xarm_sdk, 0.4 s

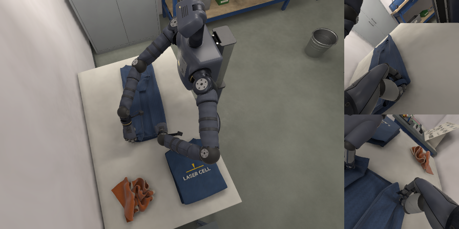R 516 211 819, 0 -7 -100, 7 100 -7, 0, tips 14 51 119, 19 59 126, 3 57 125, -13 51 121, -28 54 109. L 317 232 817, -1 -7 -100, 6 100 -7, 1, tips 16 -44 121, 19 -60 125, 4 -60 125, -13 -56 122, -28 -57 109. Base. Camera 362 736 2113, -9 -42 -90, -96 28 -4
right.set_servo_cartesian([515.6, 211.4, 818.6, -176.2, 0.1, 176.2])
right.set_gripper_position(0)
right.move_thumb(14.1, 50.8, 119.1)
right.move_index(19.0, 59.1, 125.7)
right.move_middle(3.5, 56.6, 124.5)
right.move_ring(-12.7, 51.4, 121.3)
right.move_little(-28.0, 53.9, 109.3)
left.set_servo_cartesian([317.2, 231.7, 817.0, -175.7, -0.1, 176.3])
left.set_gripper_position(10)
left.move_thumb(16.1, -43.8, 121.1)
left.move_index(19.1, -60.1, 125.1)
left.move_middle(3.8, -59.7, 124.5)
left.move_ring(-12.8, -56.1, 122.0)
left.move_little(-27.5, -56.6, 109.5)
base.move(0.0, 0.0, 0.0)

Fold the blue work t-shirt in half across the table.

right.set_servo_cartesian([515.9, 207.9, 846.1, -176.5, -0.2, 176.2])
right.move_thumb(19.6, 71.3, 107.4)
right.move_index(19.6, 37.1, 116.0)
right.move_middle(4.7, 47.4, 120.3)
right.move_ring(-12.7, 51.7, 121.3)
right.move_little(-27.8, 54.7, 109.3)
left.set_servo_cartesian([317.8, 228.6, 844.9, -177.3, 0.0, 176.3])
left.set_gripper_position(0)
left.move_thumb(19.2, -70.9, 107.1)
left.move_index(19.6, -39.9, 117.0)
left.move_middle(4.7, -50.0, 120.6)
left.move_ring(-12.7, -54.3, 121.6)
left.move_little(-27.5, -56.1, 109.5)
